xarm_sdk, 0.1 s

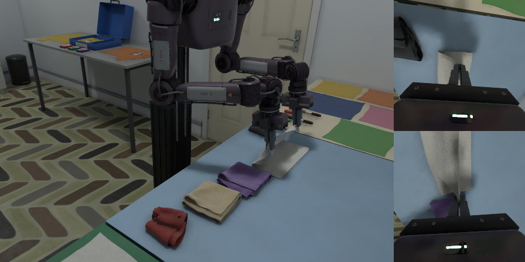R 404 -67 887, 15 0 -99, 99 -2 15, 4. L 404 175 887, 15 0 -99, 99 -1 15, 5. Base. Camera 784 -1006 1425, -54 72 -45, 80 61 2
right.set_servo_cartesian([404.2, -67.0, 887.1, 171.3, -0.2, 89.0])
right.set_gripper_position(28)
left.set_servo_cartesian([404.5, 175.3, 886.6, 171.5, 0.1, 89.6])
left.set_gripper_position(37)
base.move(0.0, 0.0, 0.0)

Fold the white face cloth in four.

right.set_servo_cartesian([430.6, -67.3, 871.4, 172.9, -0.1, 89.0])
right.set_gripper_position(43)
left.set_servo_cartesian([430.9, 176.0, 869.9, 173.1, 0.2, 89.6])
left.set_gripper_position(52)
base.move(-0.1, -0.1, 0.0)
